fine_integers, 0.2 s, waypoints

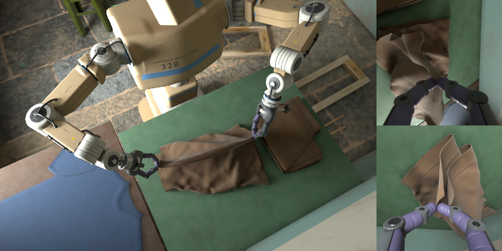R 421 -280 143, 22 56 -80, -72 65 25, 0, tips 0 -12 145, 0 4 146. L 496 113 229, 39 -36 -85, 85 -22 48, 0, tips 0 5 146, 0 -7 149. Base. Camera 635 -254 1159, -29 15 -94, 44 90 1
42132,-27966,14332,-9717,24433,6358,0,0,-1157,14512,0,429,14563,49637,11318,22929,20967,15164,1469,0,0,498,14575,0,-730,14898,0,0,0

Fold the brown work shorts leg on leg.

43265,-28108,13757,-9133,24751,6349,0,0,1245,13184,0,-2891,12233,51630,11012,22113,21098,14445,2137,0,0,-2058,12974,0,3411,11972,7,4,5
